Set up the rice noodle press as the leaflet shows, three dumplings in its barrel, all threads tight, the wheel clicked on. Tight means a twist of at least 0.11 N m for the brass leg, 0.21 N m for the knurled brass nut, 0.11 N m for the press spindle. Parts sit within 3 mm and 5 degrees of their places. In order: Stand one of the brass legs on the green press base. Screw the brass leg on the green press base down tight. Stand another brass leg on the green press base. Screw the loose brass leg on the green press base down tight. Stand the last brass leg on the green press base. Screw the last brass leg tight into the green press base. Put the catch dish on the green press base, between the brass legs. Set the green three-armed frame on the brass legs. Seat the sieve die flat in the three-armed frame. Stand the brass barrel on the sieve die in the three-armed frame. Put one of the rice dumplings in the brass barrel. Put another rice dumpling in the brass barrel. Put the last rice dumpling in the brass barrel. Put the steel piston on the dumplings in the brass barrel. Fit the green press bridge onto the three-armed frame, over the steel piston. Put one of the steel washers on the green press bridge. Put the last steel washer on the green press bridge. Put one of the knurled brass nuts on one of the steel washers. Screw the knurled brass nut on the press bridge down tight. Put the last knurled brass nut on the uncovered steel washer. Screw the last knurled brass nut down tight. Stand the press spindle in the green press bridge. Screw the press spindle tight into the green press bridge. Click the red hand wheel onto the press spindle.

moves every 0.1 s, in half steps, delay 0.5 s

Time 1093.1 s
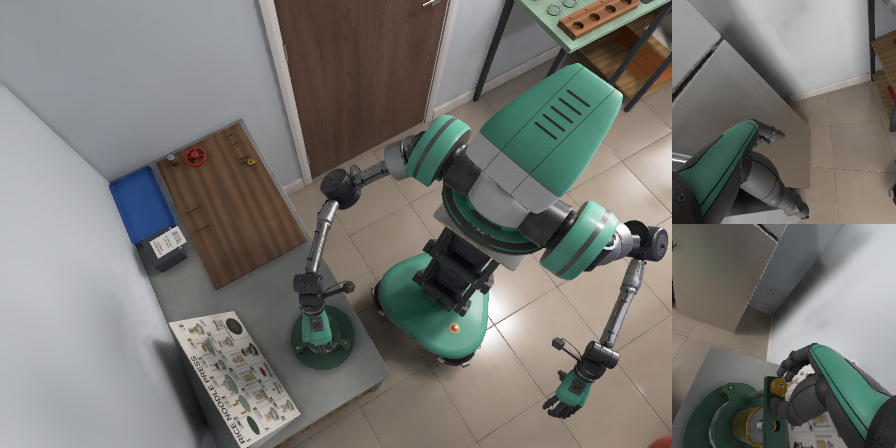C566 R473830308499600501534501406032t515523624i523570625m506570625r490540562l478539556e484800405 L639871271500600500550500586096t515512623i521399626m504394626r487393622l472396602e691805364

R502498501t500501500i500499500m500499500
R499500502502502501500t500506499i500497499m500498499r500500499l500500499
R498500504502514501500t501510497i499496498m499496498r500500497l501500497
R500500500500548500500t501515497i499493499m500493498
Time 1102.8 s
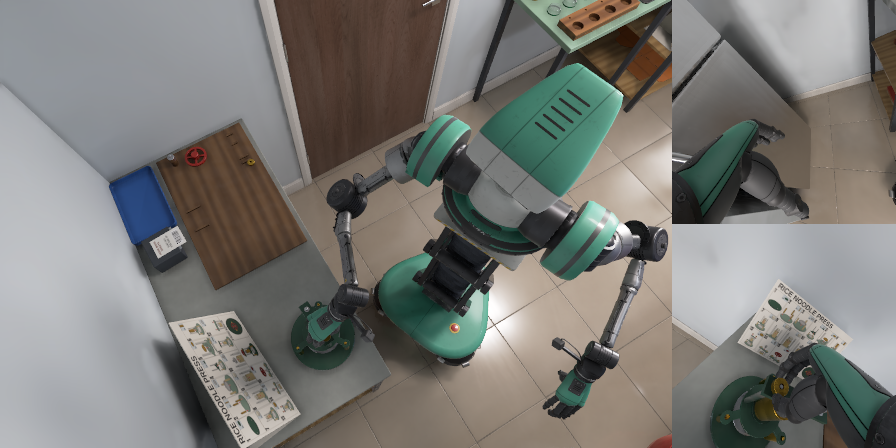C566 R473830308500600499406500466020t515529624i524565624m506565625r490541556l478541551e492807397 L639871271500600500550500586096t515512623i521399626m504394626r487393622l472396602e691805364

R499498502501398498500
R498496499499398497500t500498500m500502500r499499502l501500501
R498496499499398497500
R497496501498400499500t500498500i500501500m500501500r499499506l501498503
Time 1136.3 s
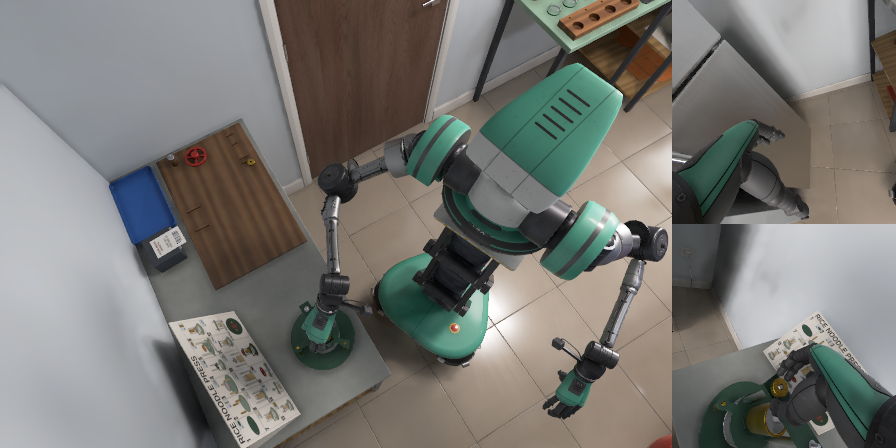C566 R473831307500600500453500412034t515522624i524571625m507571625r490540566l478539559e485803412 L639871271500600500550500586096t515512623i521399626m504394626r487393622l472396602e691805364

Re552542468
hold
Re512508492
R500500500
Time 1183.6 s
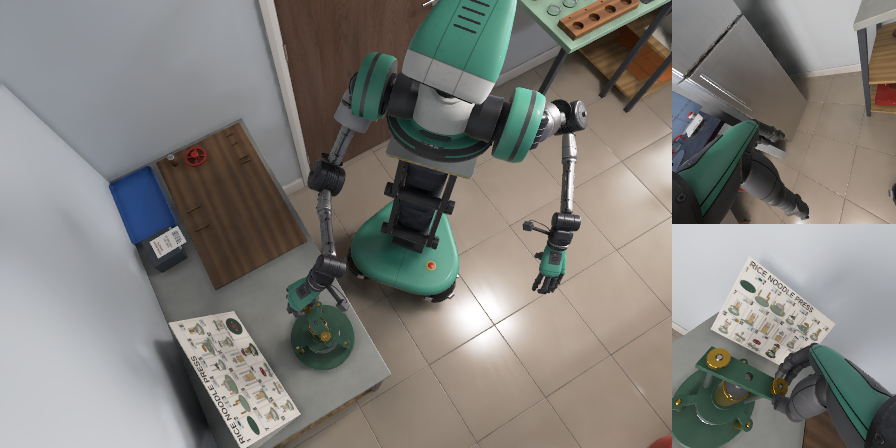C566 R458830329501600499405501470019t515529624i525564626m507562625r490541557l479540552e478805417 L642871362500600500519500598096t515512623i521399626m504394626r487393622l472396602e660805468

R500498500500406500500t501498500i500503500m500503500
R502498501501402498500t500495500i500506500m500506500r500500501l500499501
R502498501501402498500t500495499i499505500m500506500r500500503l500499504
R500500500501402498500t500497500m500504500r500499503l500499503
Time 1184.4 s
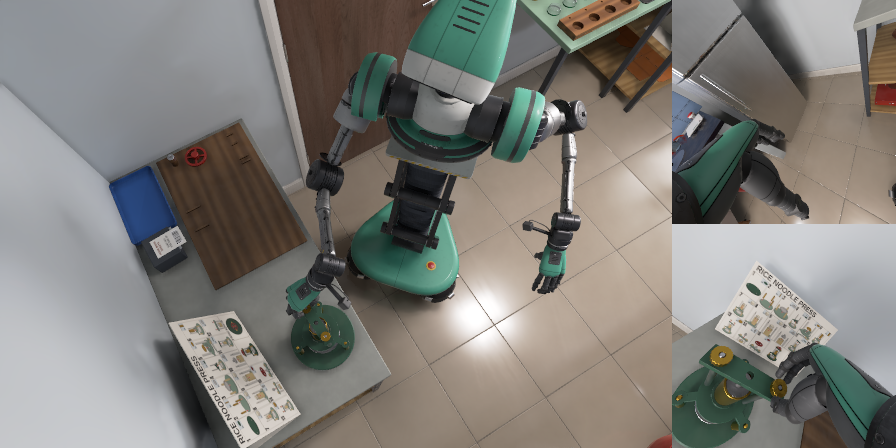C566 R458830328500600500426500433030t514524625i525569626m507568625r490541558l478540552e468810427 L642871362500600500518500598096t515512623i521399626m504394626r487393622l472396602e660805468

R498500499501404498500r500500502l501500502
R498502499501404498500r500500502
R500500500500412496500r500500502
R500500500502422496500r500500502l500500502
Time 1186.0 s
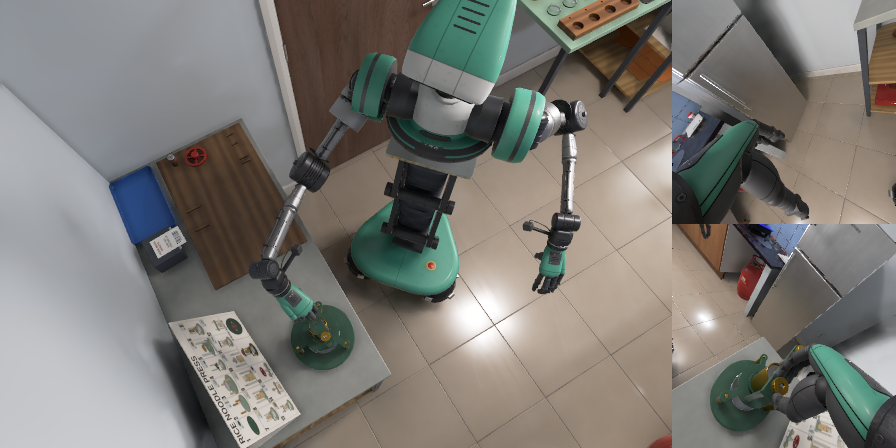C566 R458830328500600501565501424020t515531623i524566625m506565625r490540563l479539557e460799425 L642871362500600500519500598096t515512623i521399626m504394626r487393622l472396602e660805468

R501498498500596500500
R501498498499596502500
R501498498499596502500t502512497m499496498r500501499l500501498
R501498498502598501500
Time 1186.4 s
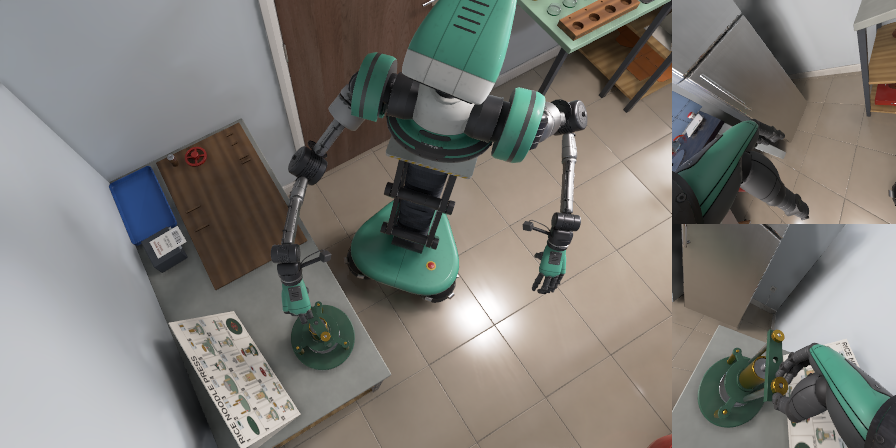C566 R458830329500600501501501400020t515531624i524566625m507564625r490540560l479539554e460807433 L642871362500600500518500598096t515512623i521399626m504394626r487393622l472396602e661805468

R499498497502598501500
R498498499501598503500m500497499r499501499
R498498499501590503500
R498498499502556501500
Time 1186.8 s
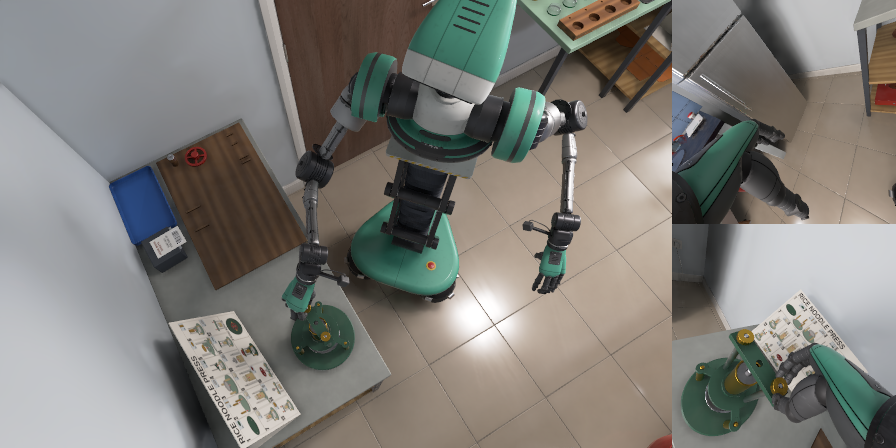C566 R458830329501600499434500424020t515530624i524565625m507564625r490541557l479540553e468809428 L642871362500600500519500598096t515512623i521399626m504394626r487393622l472396602e660805468

R497498501502520501500
hold
R497498501t504514496i499495499r500501500l500501500
hold
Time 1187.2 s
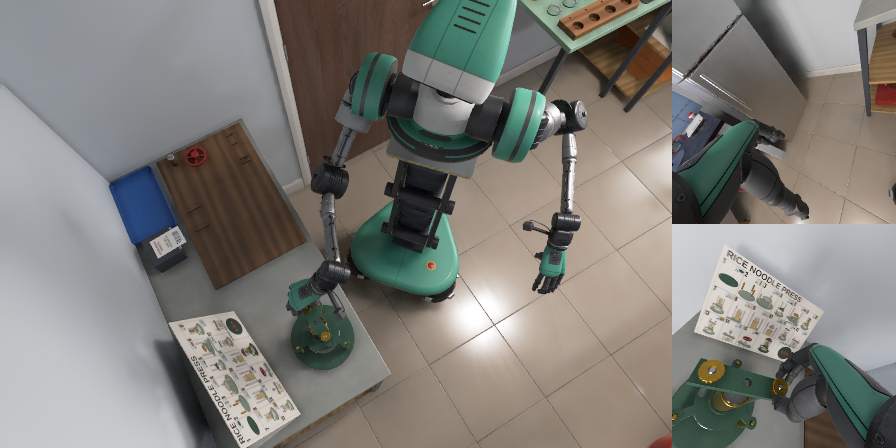C566 R459830329500600499401500487020t514529624i524564625m506563624r490542556l478541551e481802414 L642871362500600500518500598096t515512623i521399626m504394626r487393622l472396602e660805468

Rt503511497i499496499m500498499
Rt501504499i500498499m500499500l500499500
R497498501503492499500t500499500i500500499m500501500r500499500
R498498499503460499500t500499500i500501500
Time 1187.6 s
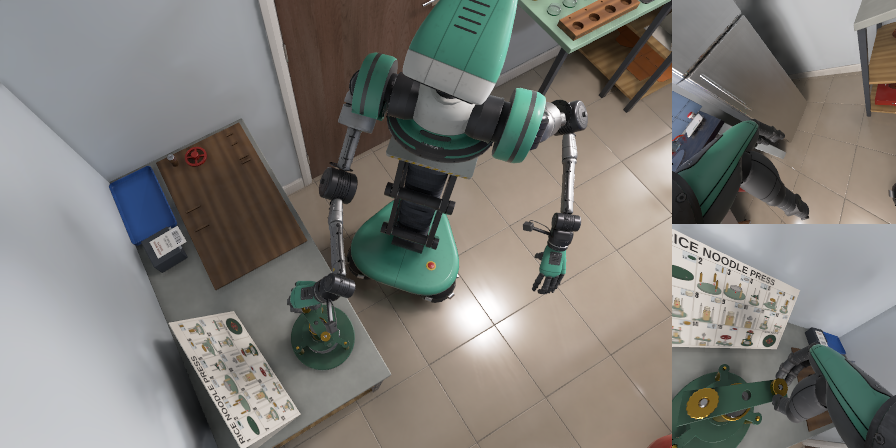C566 R459830328500600499400500504020t514529624i524564625m506563624r490542556l478541551e482801412 L642871362500600500518500598096t515512623i521399626m504394626r487393622l472396602e660805468

R498498499503424499500t500499500i500502500m500502500e448538552
R499500502501406498500t500499500i500503500m500503500
R501500503501400498500t500497500i500504500m500504500
R501500503501400498500t499497499
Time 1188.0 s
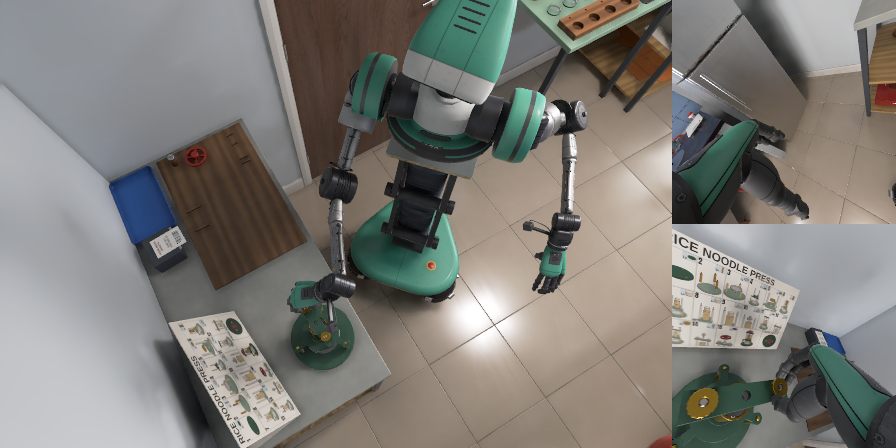C566 R458830328500600499400500503021t514528624i524564625m506563624r490543556l478542551e482801412 L642871362500600500518500598096t515512623i521399626m504394626r487393622l472396602e660805468

R500498500501402498500
R500498500501402498500t500499500i500501500m500502500r500500503l500500503
R500500500501402498500t501500500r500499504l501499503
R499502502501402498500t501500501i500501501m500502501r500499507l501498506
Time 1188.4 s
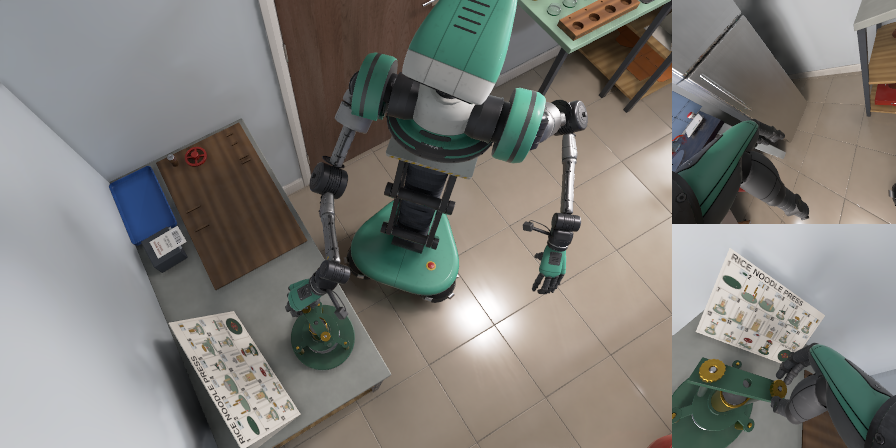C566 R458830328500600500414500450026t514525624i524567625m506566624r490542556l478541551e471809424 L642871362500600500519500598096t515512623i521399626m504394626r487393622l472396602e660805467

R497500501502402496500l501500504
R497500501502402496500i500501500r500499504l500500503
R498502499499402497500r500500502l500500502
R499500497499410497500r500500502
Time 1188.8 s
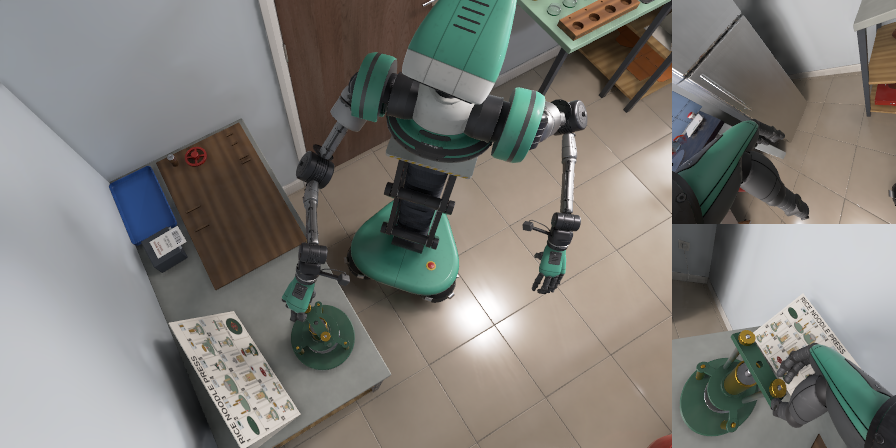C566 R458829329499600500470500405032t514523624i524569625m506569624r490542558l478541552e462808432 L642871362500600500519500598096t515512623i521399626m504394626r487393622l472396602e660805468

R501500498499420497500
R502500501501436498500t501506500i500496500m500495500l501500502
Ri500490500m500490500r500500501
Rt501506500i500490500m500495500
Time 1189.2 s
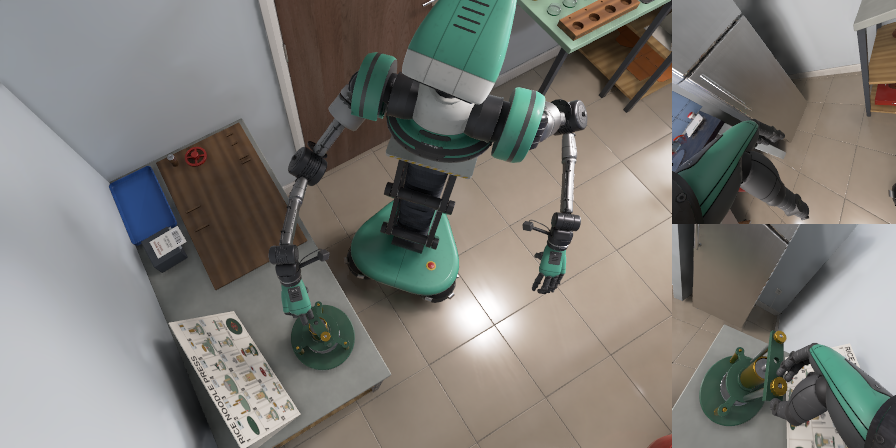C566 R458830329499600501542501409033t514523625i524570625m506571625r490540564l478540557e460800428 L642871362500600500519500598096t515512623i521399626m504394626r487393622l472396602e660805468

R498500504500506500500t500505500i500495500m500494500
R497500503500522500500t500502499i500499499m500498499
R497500501500552500500t501508498i499497499m500495498r500500498l500500499
R497500501500578500500t502512496i499493498m500493497r500500497l500500497
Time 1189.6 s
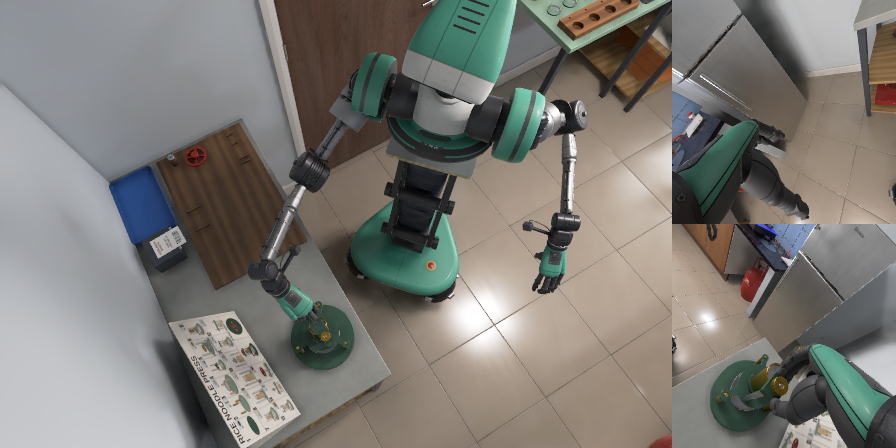C566 R458830328500600500583500444028t515525625i524569625m506568626r490540566l479539559e464789417 L642871362500600500518500598096t515512623i521399626m504394626r487393622l472396602e660805468

R499500502500590500500t503514496i498492498m500493497
R501498503497596501500i498490497m500492497r500500497l501500497
R502498501497596501500r500500497l501501498
R503498499500596500500l501501498
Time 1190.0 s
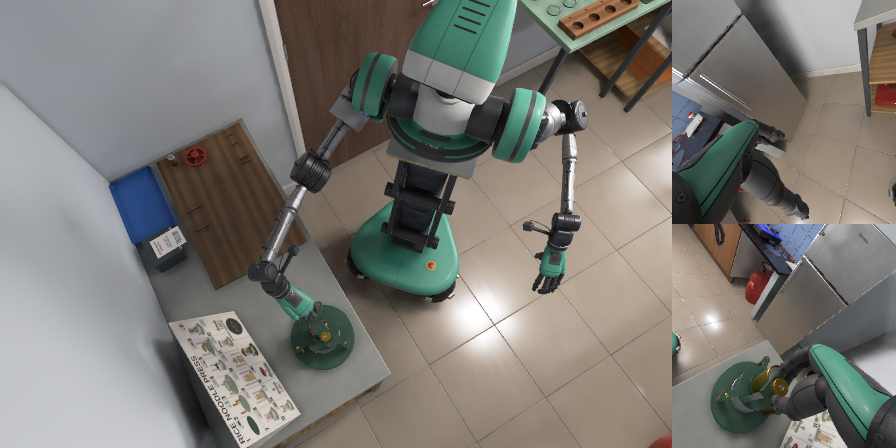C566 R459830328500600500575500434022t514528625i524565626m506564626r490540566l479539560e461795422 L642871362500600500518500598096t515512623i521399626m504394626r487393622l472396602e660805468

R503498499500596500500r500500497l500500498
R503498499499596502500
R502498501499596502500t502514496i499492498r500501497l500500498
R503498499499596502500
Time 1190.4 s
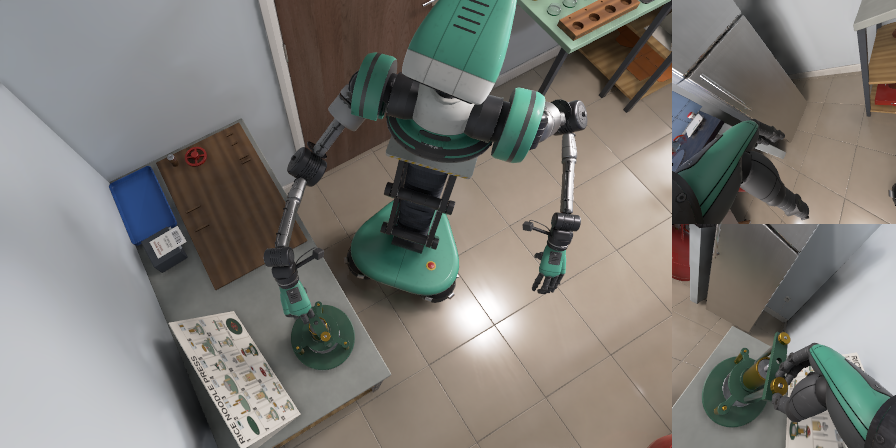C566 R458830329500600500517500401019t515530624i524565626m506563625r490540563l479540556e459806433 L642871362500600500518500598096t515512623i521399626m504394626r487393622l472396602e660805468

R501498498501596503500r500501498l500501498
R501498498502596501500
R500496500502596501500m500494498r500501498l500501498
R498496499501588503500t502510498i499495499m500496499r500501499l500500499
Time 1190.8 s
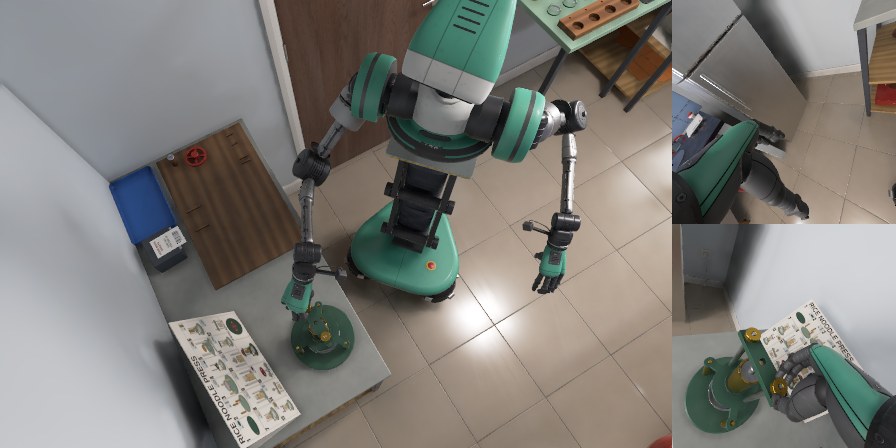C566 R458830329501600500447500415019t515530624i524564625m506562625r490540560l479540554e465809430 L642871362500600500519500598096t515512623i521399626m504394626r487393622l472396602e660805468

R500496500501552503500t501503500i500499500m500499500r500500501l500500501
R500496500502506501500t501500500i500501500m500501500
R498498499502454501500t501499500i500502500m500501500e466522529
R498498499500418500500t501499499i500502499m500502499
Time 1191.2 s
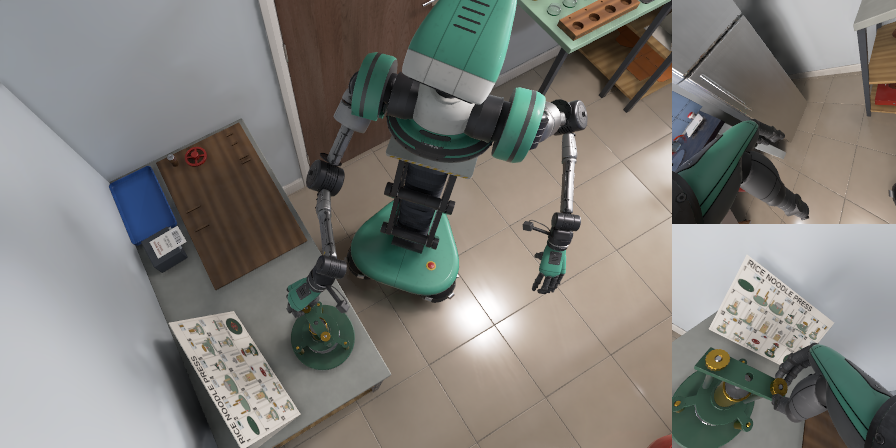C566 R458831329501600499404501472019t514529624i524564625m506562625r490541557l478541552e477804417 L642871362500600500519500598096t515512623i521399626m504394626r487393622l472396602e660805468

R499498502501404498500t500499500i500503500m500503500
R501498503503402499500t500496499i500505500m500507499r500499501l500499501
R502498501501402498500t500495500m500506500r500499504l500500502
R500498500501400498500t500497500r500499504l501498505
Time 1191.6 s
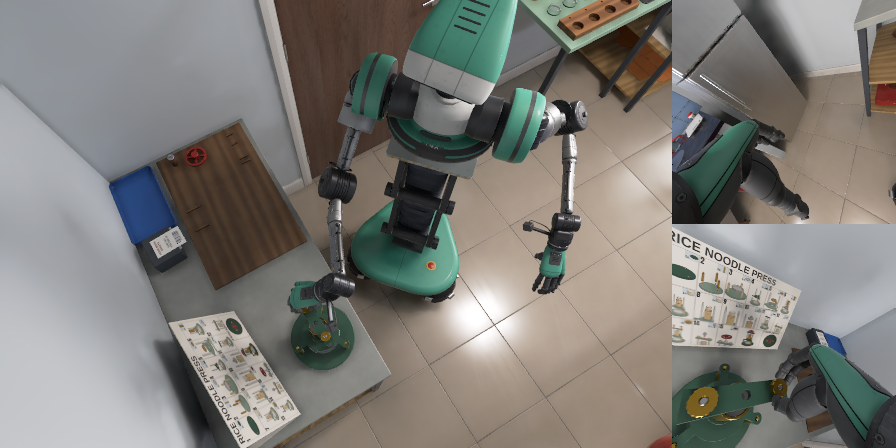C566 R458830328500600500400500496022t514527625i524565626m506564626r490541558l478541553e479803415 L642871362500600500519500598096t515512623i521399626m504394626r487393622l472396602e660805467

R500498500501400498500t500499500l501499504
R499500502499402497500t500501500r500500502l500500503
R497500501499404497500r500500502l500500502
R496500498499402497500
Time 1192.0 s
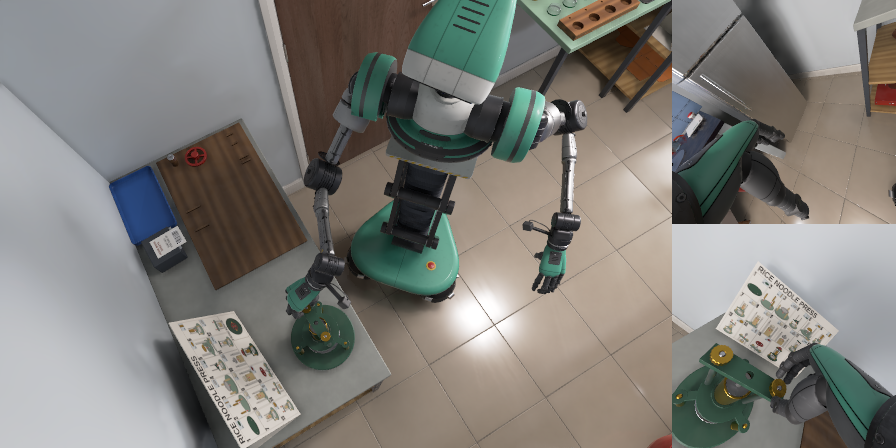C566 R458830329500600501427500432030t515524624i524569625m506568625r490541559l478541553e467809428 L642871362500600500518500598096t515512623i521399626m504394626r487393622l472396602e660805468

R498500499499402497500r500500502
R500500500499404497500r500500502l500500501
R500500500501412498500
R498500499501422498500
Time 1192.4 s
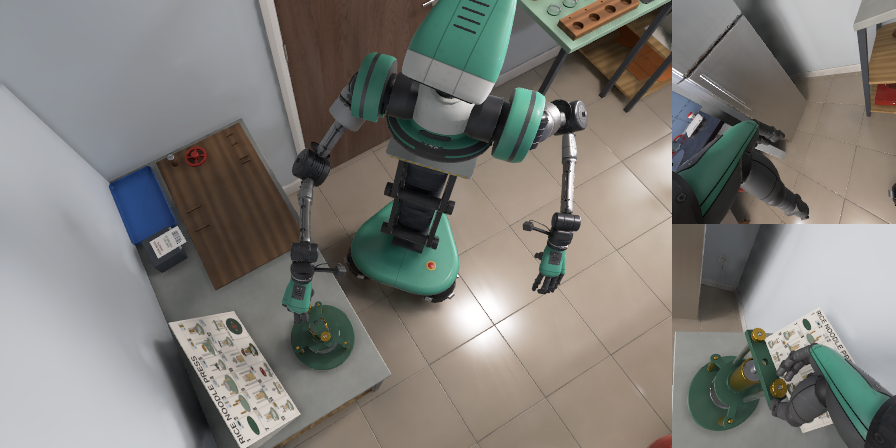C566 R458830329499600501492501400034t515522624i524570625m506571625r490540563l478540558e460806433 L642871362500600500519500598096t515512623i521399626m504394626r487393622l472396602e660805468

R500500500501444498500t500505500i500495500m500494500
R502498501500474500500t500511500m500489500e520474472
R502498501500498500500t500510500i500495500m500495500
R499500502500508500500t500504500i500499500m500500499
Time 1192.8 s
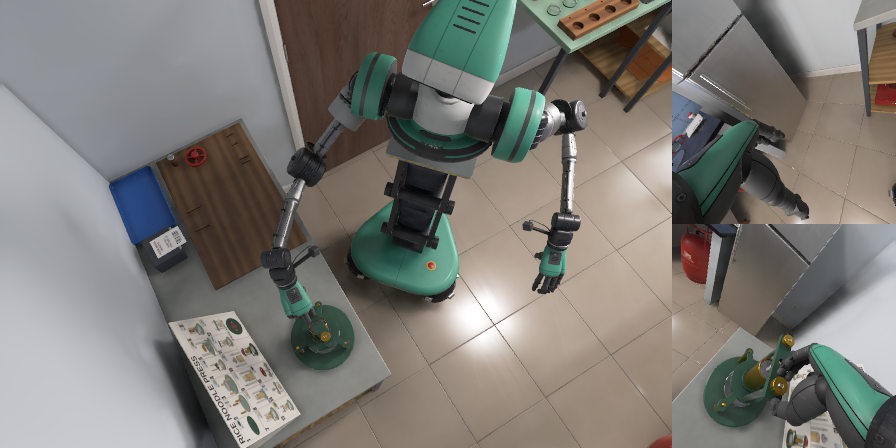C566 R458830329499600500560501420033t515523624i524570625m506571625r491540565l478539559e460796424 L642871362500600500519500598096t515512623i521399626m504394626r487393622l472396602e660805468

R499500502500526500500t501502499i499498500m500497499
R500500500500556500500t501507498i499495499m500493498r500500498l501500498
R500500500500578500500t502509497i499494498m500492498r500500497
R500500500499588502500t502511497i499494498l501500497
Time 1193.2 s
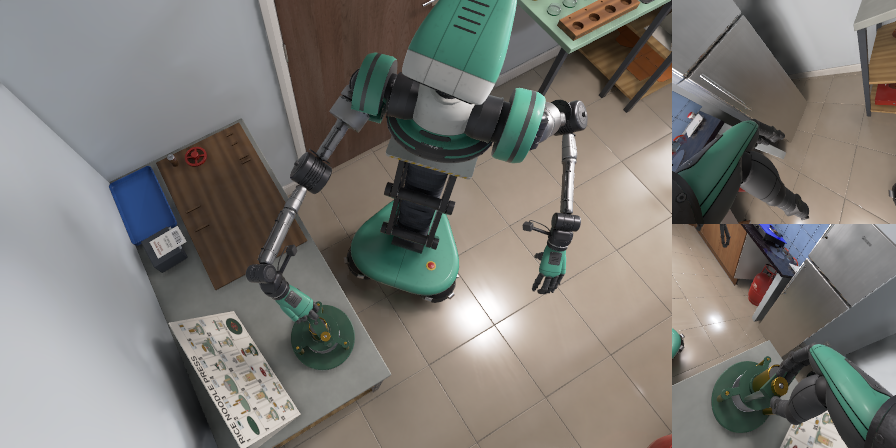C566 R458830328500600500583500444022t515529624i524567626m506565626r490540566l478539559e464789417 L642871362500600500518500598096t515512623i521399626m504394626r487393622l472396602e660805468

R502500501497594501500t502512496i499494498r500500497
R502498501498596499500t502513496i499493498m499493497r500500497l501500498
R503498499498594499500l500500498
R503498499500594500500r499500497l500500498
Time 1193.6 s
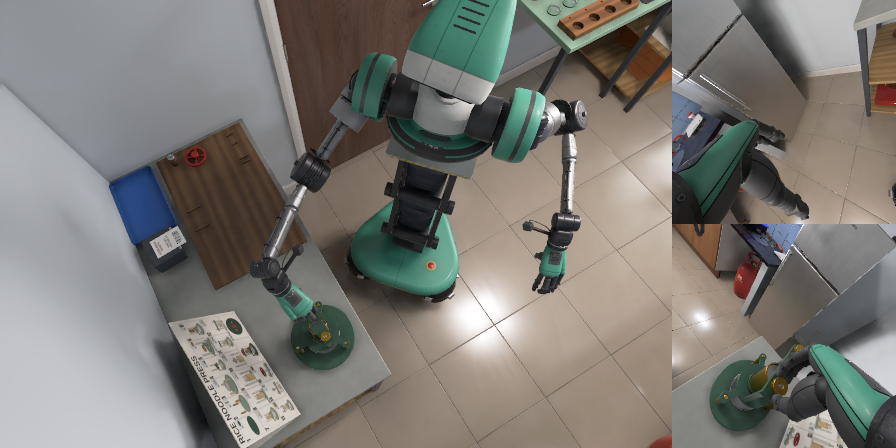C566 R458830328500600501563501422021t514530624i524566626m506564625r491540565l479539559e461800425 L642871362500600500518500598096t515512623i521399626m504394626r487393622l472396602e660805468

R503498499500596500500m500494498l500500498
R501498498501598503500t504512497r500501497l500501498
R501498498501598503500
R501498498502596501500t507513497r500501498l500501498
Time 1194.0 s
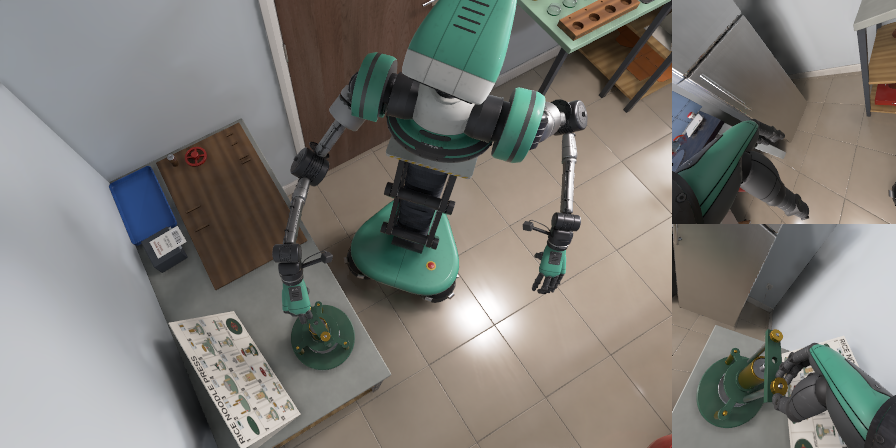C566 R458830329500600500497500400019t514530624i524565625m506564625r491540561l479539556e462809433 L642871362500600500518500598096t515512623i521399626m504394626r487393622l472396602e661805468

R502498496502596501500
R503498497501598503500t509514496m500498499r499501499
R504498495501586503500
R504498495502548501500t509514496r500502499l500501499
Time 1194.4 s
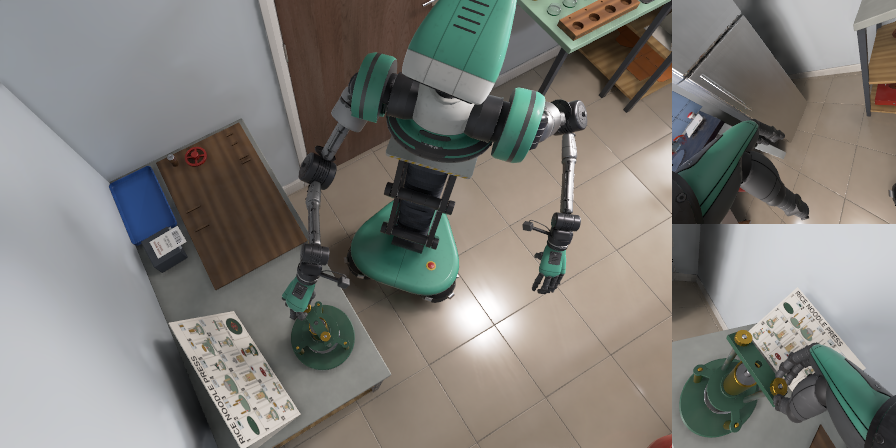C566 R458830329500600500431500427019t511530624i524565625m506563625r490540558l479540553e470810426 L642871362500600500519500598096t515512623i521399626m504394626r487393622l472396602e660805467

R502498496502516501500
Rt512512497i498493498m500497499
hold
hold
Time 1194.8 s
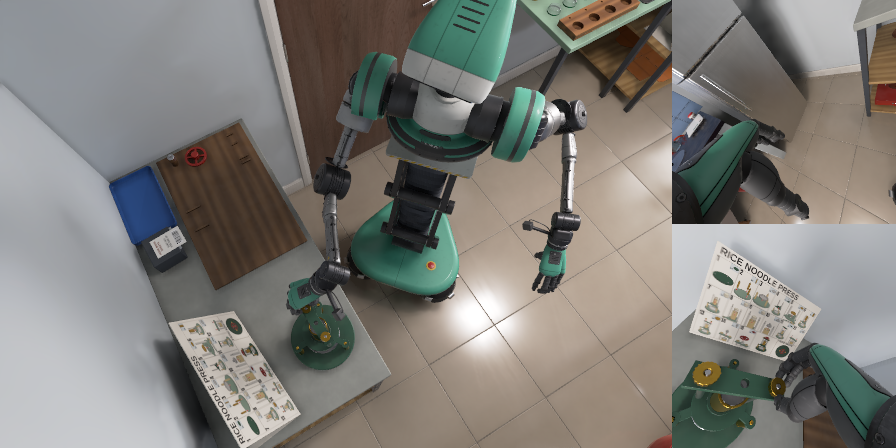C566 R458830329500600499400500490017t511530624i524564625m506561624r490541557l478541552e482803413 L642871362500600500519500598096t515512623i521399626m504394626r487393622l472396602e660805468

R500498496501480498500t513516495i498491498m500496499
R500498496501464498500t510516495m500495498
R502498496500472500500t503506499i500497499m500499499
R500500496500486500500t498500500i500500499m500501500
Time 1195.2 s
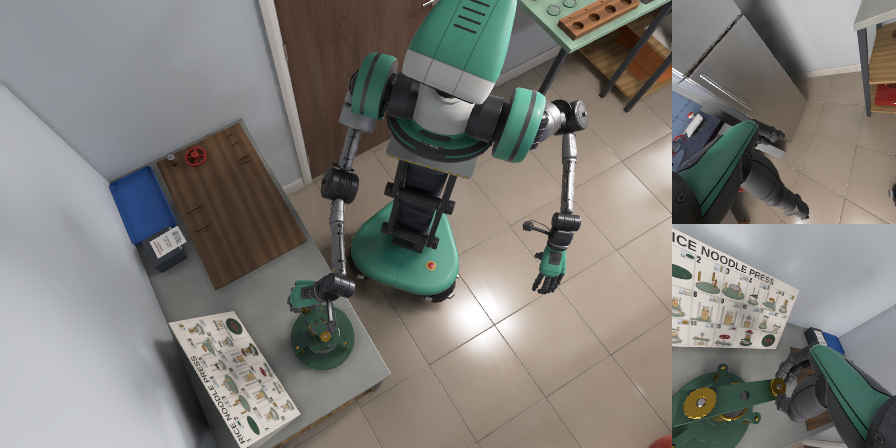C566 R458830329500600500400500504017t510531623i524565625m506561624r490543556l478542551e484801412 L642871362500600500518500598096t515512623i521399626m504394626r487393622l472396602e660805468

R500500494503492499500t498499500i500501500m500503500
R502500494503488499500t499498499i500502500m500503500
R503502497501452498500t500498499i500503500m500503500e465518531
R500502500501412498500t501495500i500505500m500506500r500499501l500499501
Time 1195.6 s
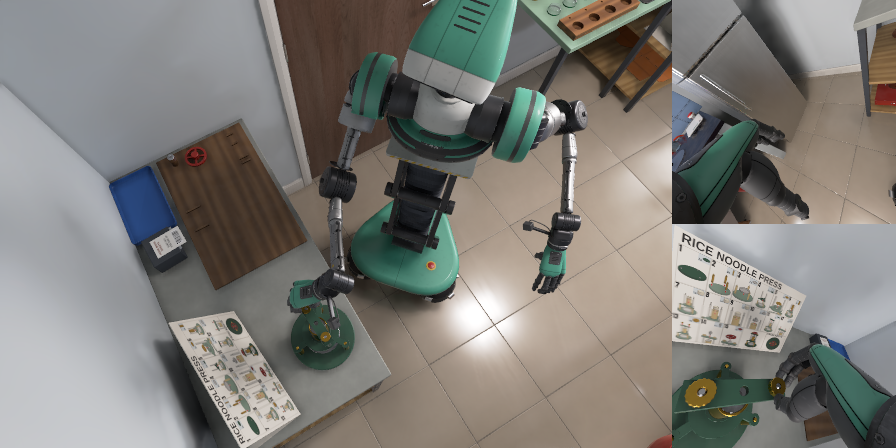C566 R458830329500600499401500489017t512531624i524565625m506560624r490543556l478542551e481805416 L642871362500600500519500598096t515512623i521399626m504394626r487393622l472396602e660805468

R498502504501394498500t503495501i500503500m500507500r500499502
R498502504501390498500t504496501i500502500r500498506l501498505
R499500502501390498500m501502501r500499504l501499503
R500500500501396498500t502499500l500499503
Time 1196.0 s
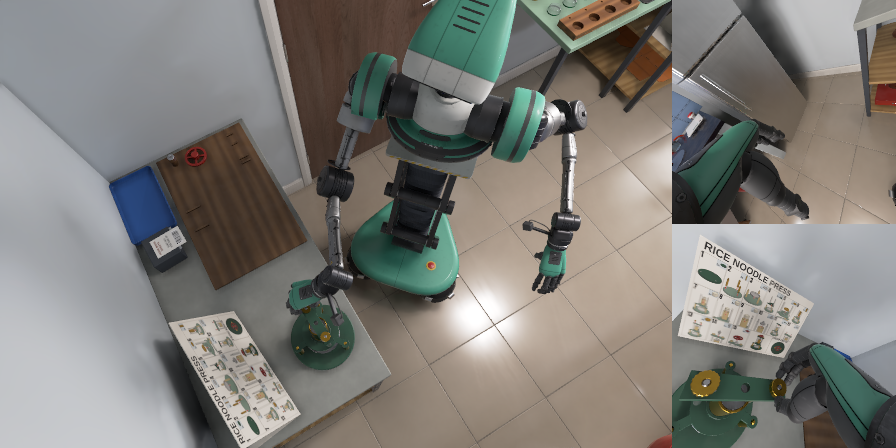C566 R458830328500600500403500477022t510528623i524566625m506564624r490543556l478542551e477807419 L642871362500600500518500598096t515512623i521399626m504394626r487393622l472396602e660805467

R501498498498436499500r500498503l500499504
R499498497498476499500t501500500r500498503
Rr500499503l501500504
Rr500500502
